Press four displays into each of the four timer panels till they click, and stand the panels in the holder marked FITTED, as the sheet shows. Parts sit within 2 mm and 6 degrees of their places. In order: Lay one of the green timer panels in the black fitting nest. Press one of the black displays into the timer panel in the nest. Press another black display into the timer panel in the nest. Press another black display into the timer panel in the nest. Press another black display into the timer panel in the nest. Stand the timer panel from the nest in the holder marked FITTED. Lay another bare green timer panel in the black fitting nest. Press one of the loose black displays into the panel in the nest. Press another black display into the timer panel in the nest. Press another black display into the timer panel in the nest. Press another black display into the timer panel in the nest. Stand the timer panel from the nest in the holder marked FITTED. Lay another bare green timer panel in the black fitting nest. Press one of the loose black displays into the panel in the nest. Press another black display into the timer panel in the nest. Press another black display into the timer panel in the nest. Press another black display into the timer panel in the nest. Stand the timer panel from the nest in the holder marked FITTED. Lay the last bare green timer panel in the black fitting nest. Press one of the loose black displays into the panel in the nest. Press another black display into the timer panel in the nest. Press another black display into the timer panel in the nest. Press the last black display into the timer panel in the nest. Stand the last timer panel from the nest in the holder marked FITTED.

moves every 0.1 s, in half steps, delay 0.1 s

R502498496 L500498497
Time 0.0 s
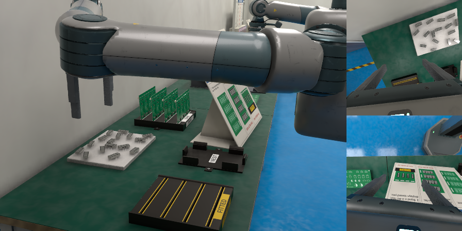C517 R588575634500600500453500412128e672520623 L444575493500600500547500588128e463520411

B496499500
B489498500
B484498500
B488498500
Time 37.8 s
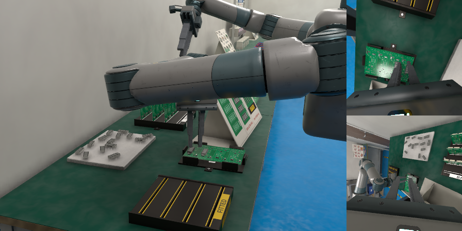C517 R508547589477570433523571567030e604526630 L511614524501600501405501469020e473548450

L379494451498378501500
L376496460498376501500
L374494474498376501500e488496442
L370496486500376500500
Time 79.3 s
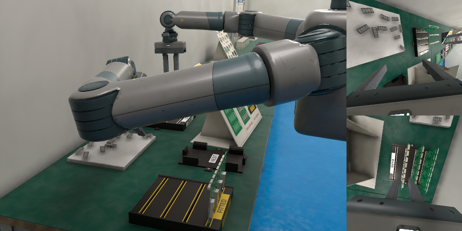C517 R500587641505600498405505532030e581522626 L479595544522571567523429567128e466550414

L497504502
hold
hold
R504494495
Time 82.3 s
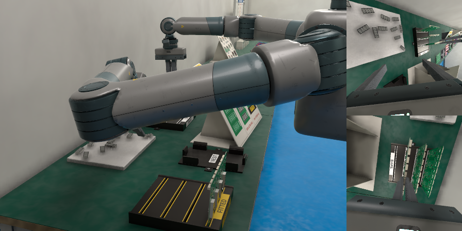C517 R500592639507600497407508536008e579524626 L478595545523571567523429567128e466550414

R480490392488556476500
R478504371484564474500
R479512363480568475500
R480514360477570477500
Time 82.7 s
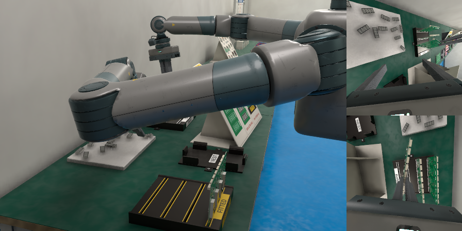C517 R496592620518597485427524564008e570526620 L478596544523571567523429567128e466550414

R484514359475570478500
R489514356472570481500e489534491
R493514355471570484500e508532504
R498512355469572488500e529542516
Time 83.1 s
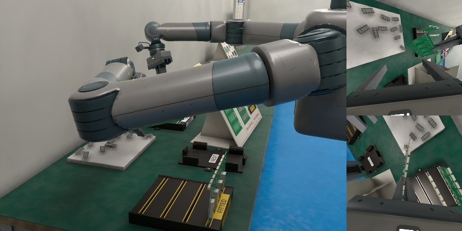C517 R494594597518591463460541582008e567531619 L478595544523571567523429567128e466550414

R502512357467572491500e546548527
R503510358465572495500e562550532
R506508359464572498500e571546535
R504500367467566501500e568546530
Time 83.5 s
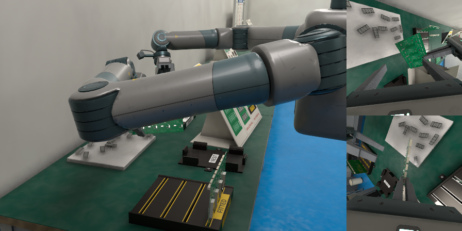C517 R493597573502582443497557582008e576538624 L478595544523571567523429567128e466550414

R501490384470560502500e563534527
R499484408475548503500
R494480433481536504500
R494482457488524504500
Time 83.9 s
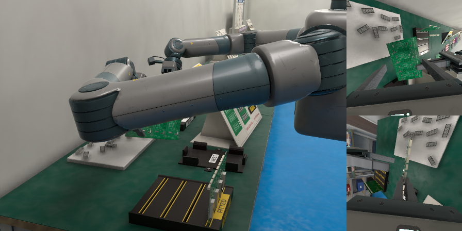C517 R493596556483573434520568571008e585542628 L478595544523571567523429567128e466551414

R494484475492514503500
R498488487
hold
R502496496500502503500
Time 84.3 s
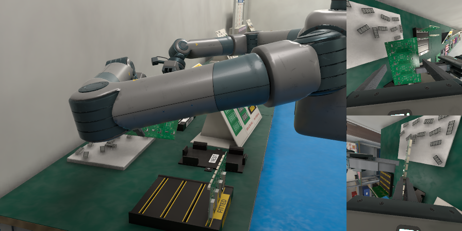C517 R492594553478571433523570567008e587542628 L478595544523571567523429567128e466551414

hold
hold
hold
hold
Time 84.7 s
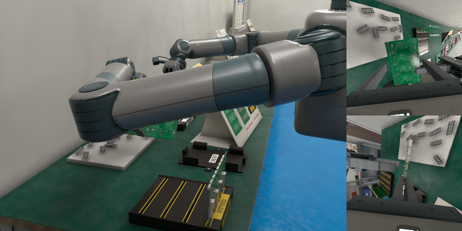C517 R493594553477571433523571567008e587542629 L478595544523571567523429567128e466551414

L505512511
L509524523
L513534532499498498500
L513532532
L511526526
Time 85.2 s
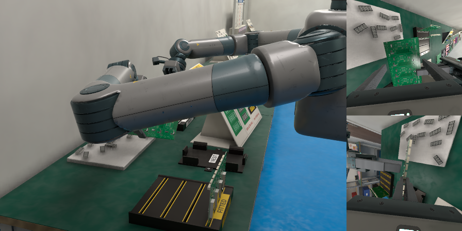C517 R492594553477571433523571567008e587542629 L479599548523571567522430567128e466553419

L510518517502500499500
L506510508
hold
hold
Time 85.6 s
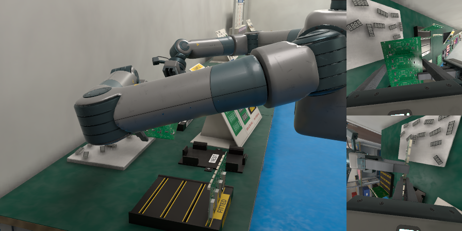C517 R492594553477571433523571567008e587542629 L480603551523571567522429567128e466555421

hold
L502498499500500500472
hold
hold
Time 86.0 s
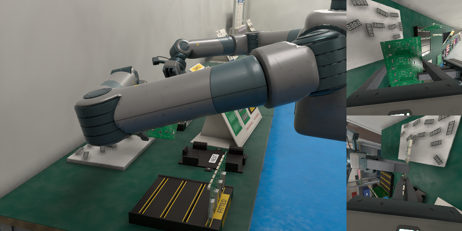C517 R492594553477571433523571567008e587542629 L480603551523570567522429567121e466555421

hold
hold
hold
R502498499500500500522
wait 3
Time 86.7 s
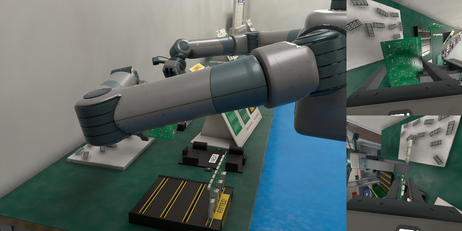C517 R492594553477571433523571567030e587542629 L480603551523571567522429567121e466555421

R503490505
R507478517
R513454535 L511494488494500502500
R521432554 L528490470485500506500
R527408569 L555484446471500511500
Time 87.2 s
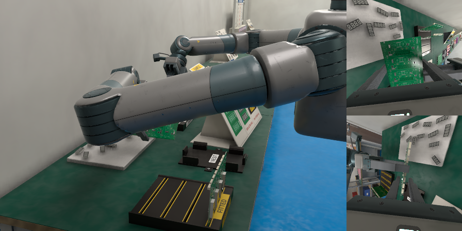C517 R494588558477571433523571567030e590539630 L482603550522573565522431569121e466554421

R531388579 L585480423457500516500
R530374581 L607482409447500518500
R529368582 L622488406441500520500e491408577
R529366582 L632504419438502519500e500414618
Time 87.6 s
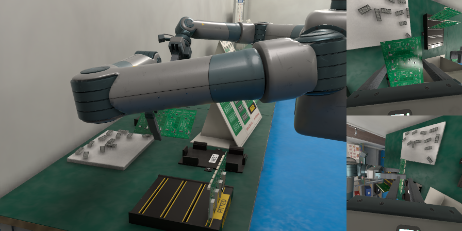C517 R499569572477571433523571567030e597531633 L498600537515589544527454585121e464541426

R529366582 L637524437436502521500
R529376575 L637546462439502521500
R523392564 L632566485445500519500
R519414548 L614580502459500514500
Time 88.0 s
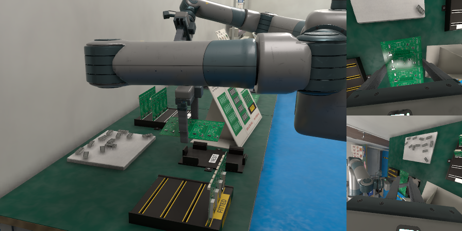C517 R503548585477571433523571567030e601523633 L520607530504599511531489594121e468532454

R514438534 L592588509
R508458519e498478497 L563584507
L538572502
L520556501
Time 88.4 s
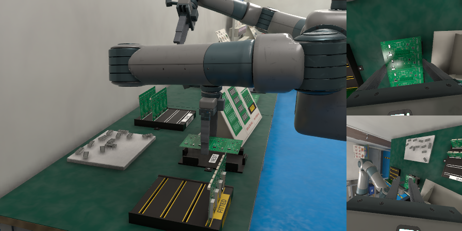C517 R505540590477571433523571567030e601518633 L532621531500600500531500595121e474540470

L507538500
L503526500
L502516499
hold
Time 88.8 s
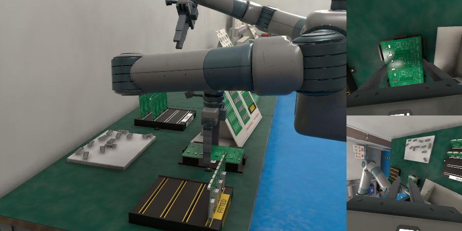C517 R505540590477571433523571567030e601518633 L533627532500600500531499595121e475545471

L504502492
hold
hold
hold
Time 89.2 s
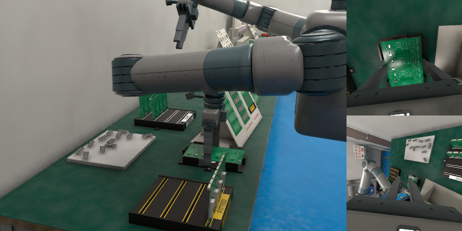C517 R505540590477571433523571567030e601518633 L533627531500600500531500595121e475545471

hold
L502502496500500500510
hold
hold
hold
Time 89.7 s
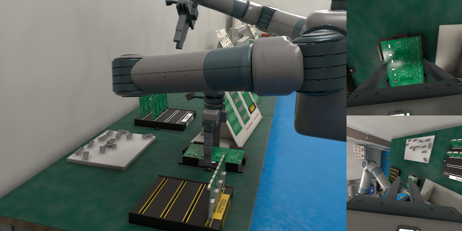C517 R505540590477571433523571567030e601518633 L533627531500600500531500595128e475545471

L499488498
L499472498
L493450497
L485430496
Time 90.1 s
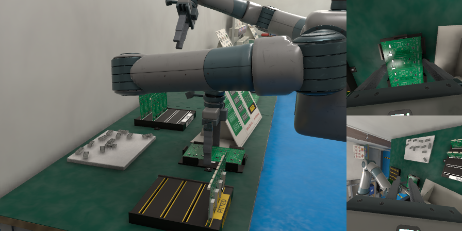C517 R505540590477571433523571567030e601518633 L533624531500600500531500595128e475543471

L455426495500492500500
L411432492500476500500
L375450490500450500500
L351470490500422500500e465478409
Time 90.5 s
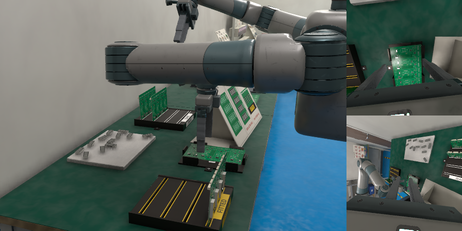C517 R505540590477571433523571567030e601518633 L518612530500600500515500599128e470535462

L342486491500402500500e472486419
L339496494500392500500
L340498498501388502500
L338498507500388503500
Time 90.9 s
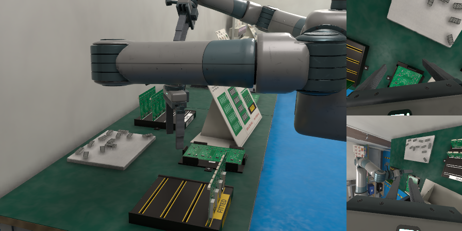C517 R505540590477571433523571567030e601518633 L491611530501600500455500589128e466534450

L340498513500388503500
L341498521500388503500
L340498527501388502500
L342498533501388502500
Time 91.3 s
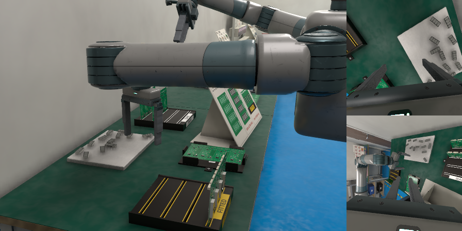C517 R505540590477571433523571567030e601518633 L468611533501600500414501551128e466534448

L354502532501394502500
L373504531500408503500
L400510524501426504500
L427514518501444504500
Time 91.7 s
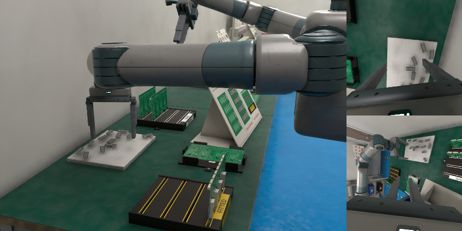C517 R505540590477571433523571567030e601518633 L445612538501600500400501497128e468536457

L454514511501462504500
R502496496 L476512505500478503500
L490508502
L497504500501496502500
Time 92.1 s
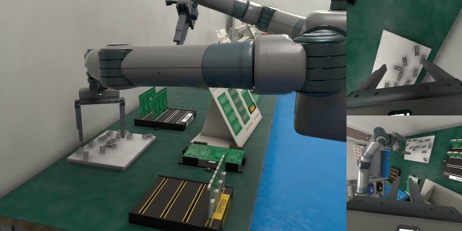C517 R505540590477571433523571567030e601518633 L439615540500600499402500480128e470537461

hold
hold
hold
hold
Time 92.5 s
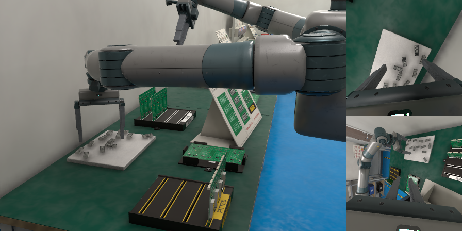C517 R505540590477571433523571567030e601518633 L439615540500600500402500479128e470537461

L502506499500500500460
L500512497500500500460
L500518497500500500460
L500518497500500500460
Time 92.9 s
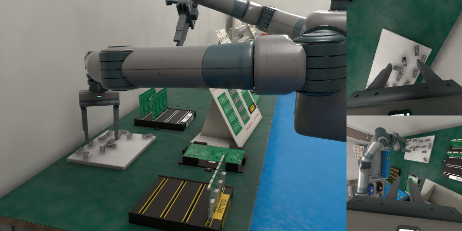C517 R505540590477571433523571567030e601518633 L439616540500600500402500479083e470538461

L502520499500500500460
L502520499500500500472
L503520498
L502518496
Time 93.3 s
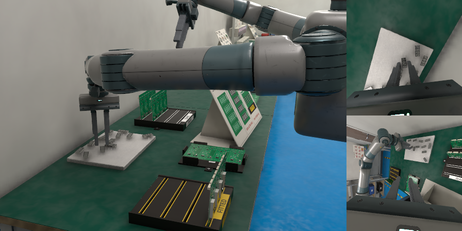C517 R505540590477571433523571567030e601518633 L439621540500600500402500479024e471540462

L500518497
L500518497
L502514499
L502508499
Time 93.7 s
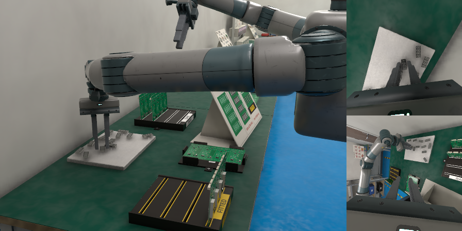C517 R505540590477571433523571567030e601518633 L439624540500600500402500479024e471542462

hold
L502500496
hold
hold
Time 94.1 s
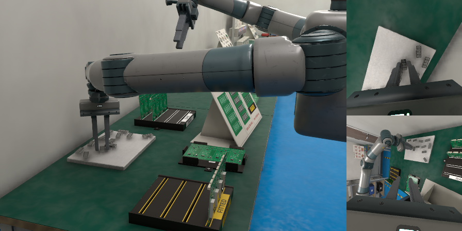C517 R505540590477571433523571567030e601518633 L439624540500600500402500479024e471543462

hold
L500498497501500502476
hold
hold
hold
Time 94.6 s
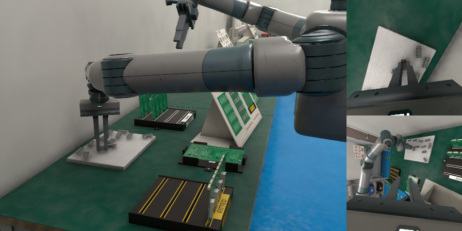C517 R505540590477571433523571567030e601518633 L439624540500600500402500479015e471543462

L500496497
L500486497
L505472497
L518454497500504500500
L538442495502510499500
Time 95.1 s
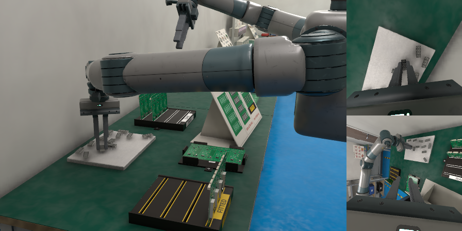C517 R505540590477571433523571567030e601518633 L439622540499600500402499479015e470541461

L576446493503518500500
L611458490504522499500
L638474488504526499500
L648486488503526498500e492490471
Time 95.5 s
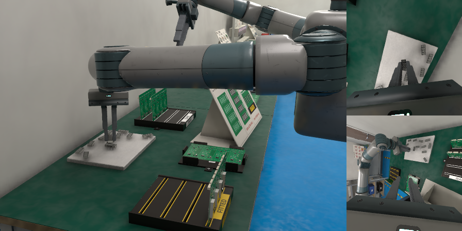C517 R505540590477571433523571567030e601518633 L452614540498600502401499489015e467536453

L654494489503528498500
L656498488503528498500
L656498488503528498500
L656500488503528498500
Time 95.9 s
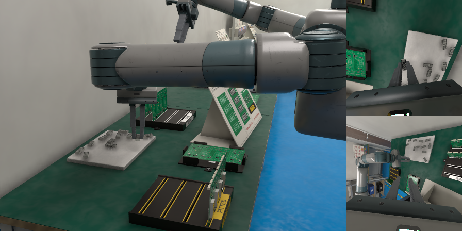C517 R505540590477571433523571567030e601518633 L480613538499600505400498507015e467535451

L656500488502528496500
L653504488502526496500
L637512489502524496500
L614522491503520498500
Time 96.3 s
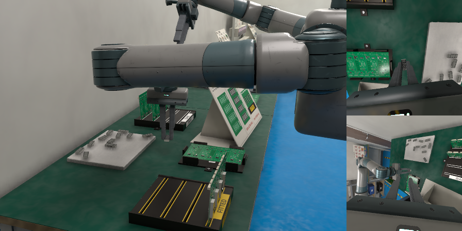C517 R505540590477571433523571567030e601518633 L502613537500600506402499520015e468537456

L579528493503516498500
L551530496503512498500
L527524496
L512516496502504499500
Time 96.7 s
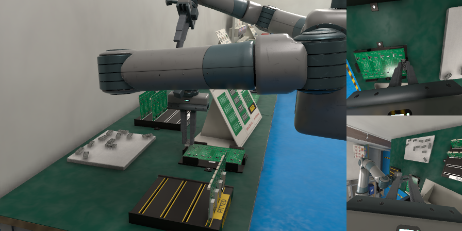C517 R505540590477571433523571567030e601518633 L515618536502600508404500529015e470541459

L505508497
L503504498
hold
hold
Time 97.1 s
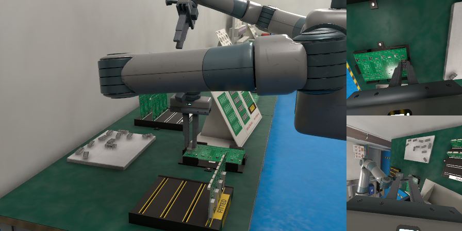C517 R505540590477571433523571567030e601518633 L516620536502600508405500530015e470542458

hold
L500506497
L501514494
L501514494
L502508496
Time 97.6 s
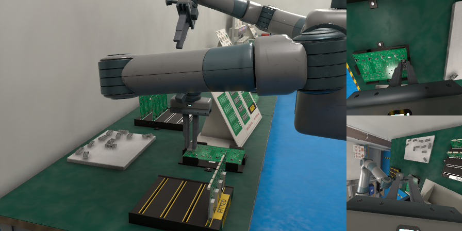C517 R505540590477571433523571567030e601518633 L516621535502600508405500530015e470544458

L505502497
L507502495
L511502495e501498504
L513502494
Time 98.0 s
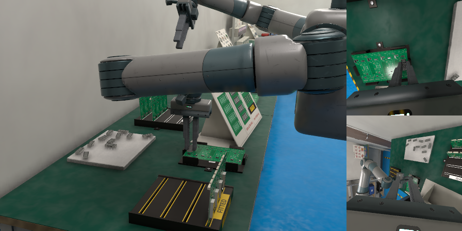C517 R505540590477571433523571567030e601518633 L516621535502600508405499530015e470544459

L509500491
L505500489
L501502487
L500502486
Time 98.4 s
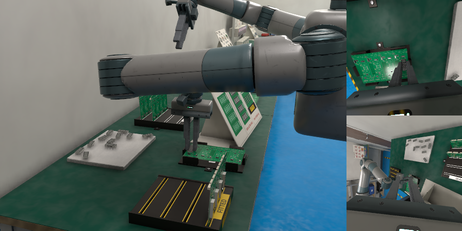C517 R505540590477571433523571567030e601518633 L516622535501600509405498530015e470543458

L500504490497500500500
L501506494493500500500
L502508496485502503500
L503506498482502503500
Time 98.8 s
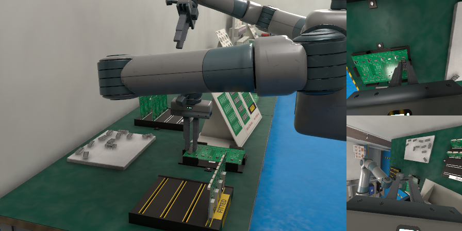C517 R505540590477571433523571567030e601518633 L516622535502600507405499530015e470543460

L503504498486502505500
hold
hold
hold
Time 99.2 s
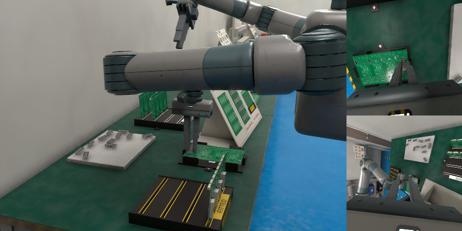C517 R505540590477571433523571567030e601518633 L516622535499600500405499531015e472542464

hold
L502506496499500498500
L503510498
L503512498499502498500
L503514498
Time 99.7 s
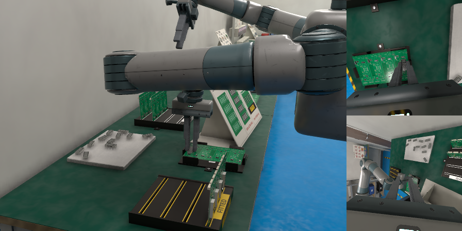C517 R505540590477571433523571567030e601518633 L516622535499600500405499531015e472542464

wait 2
L503506498
L503502498
L503500498
hold
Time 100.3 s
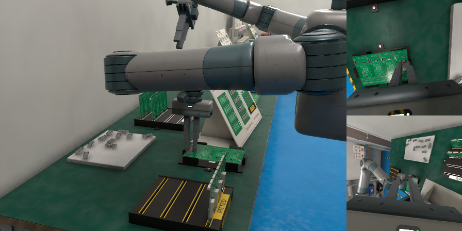C517 R505540590477571433523571567030e601518633 L516623535500600500405500532015e472542464

hold
L502500496502500499510
L502500496500500500505
hold
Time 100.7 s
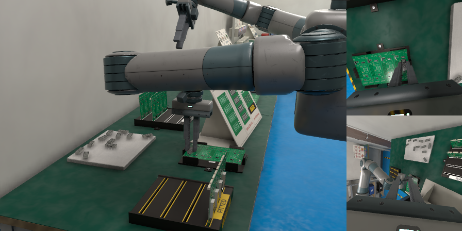C517 R505540590477571433523571567030e601518633 L516623535500600500405500532015e472542464

L502500496500500500500
hold
L500500497
hold
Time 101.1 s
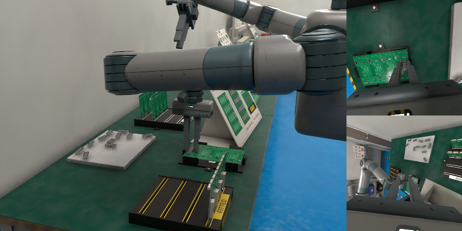C517 R505540590477571433523571567030e601518633 L516623535500600500405500532020e472542464

L500490497
L498480497500496500500
L488466496500478500500
L472460495500454500500
L448462493500424500500
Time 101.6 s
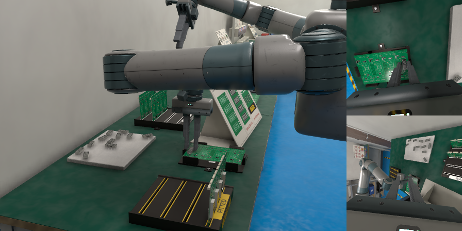C517 R505540590477571433523571567030e601518633 L515619535500600500403500526020e471540463

L424470493500402500500
L407480490500388500500
L400488490500384500500e485496454
L399492488500382500500
